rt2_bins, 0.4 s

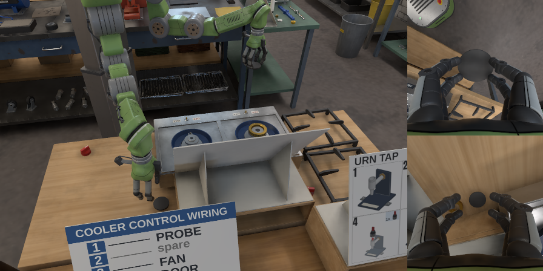R 402 -572 98, -1 2 -100, -22 97 2, 52, tips 18 -34 147, 18 35 147, -18 34 147, -18 -34 147. L 551 266 164, 1 -1 -100, 51 86 0, 49, tips 19 32 146, 18 -33 147, -18 -32 147, -18 35 146. Base. Camera 792 -1088 880, -27 70 -66, 94 35 -1

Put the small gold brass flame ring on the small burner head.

0 171 91 102 127 128 179 149 128 128 128 128 128 128 128 128 128 128 128 128 128 128 128 128 128 128 185 128 128 128 128 128 128 128 128 128 128 128 128 128 128 128
